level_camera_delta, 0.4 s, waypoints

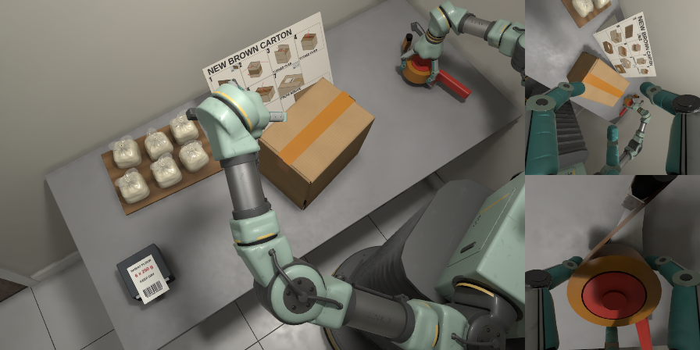R 553 1198 942, 1 100 0, 100 -1 -3, 99, tips 0 -54 147, 50 29 147, -54 29 146. L -20 730 452, 13 84 53, -47 -41 78, 88, tips 0 52 147, 45 -26 147, -45 -26 146. Base. Camera 1252, 0 92 40, 100 0 0

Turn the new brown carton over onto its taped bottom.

R501528500501500502485t499511500i487494500m519489500 L499500499500500500501i500500500m500500500 B500501500
